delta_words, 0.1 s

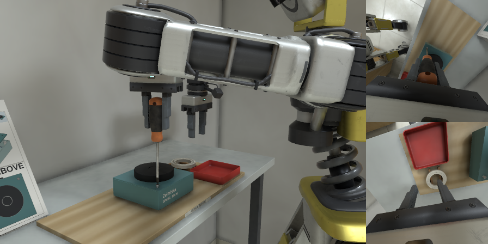R 46 234 1019, 0 100 0, -57 0 -82, 51. L -59 147 730, 0 100 0, -93 0 36, 33. Base. Camera 368, 0 19 98, 100 0 0

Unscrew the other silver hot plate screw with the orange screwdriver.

R right 0 L right 1 cw 29 close 10 B500500500
